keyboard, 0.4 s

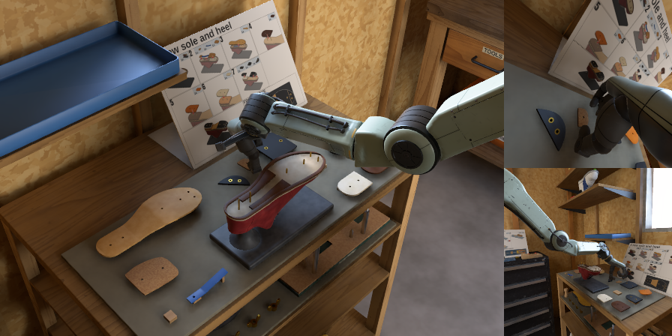R -4 981 1158, 16 98 6, -36 0 93, 30, tips 22 23 129, 22 90 130, 8 53 90, -13 48 79. Camera 1808, 0 66 75, 100 -1 0

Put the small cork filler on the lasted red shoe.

> f19
